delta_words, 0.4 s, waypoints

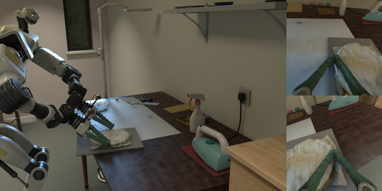R -198 599 1312, 77 64 1, 1 0 -100, 0. L -200 598 1530, 77 64 1, 1 0 -100, 0. Camera 1379, -1 27 96, 100 3 0

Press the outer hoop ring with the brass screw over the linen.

R down 11 tipaway 0 L down 12 tipaway 0
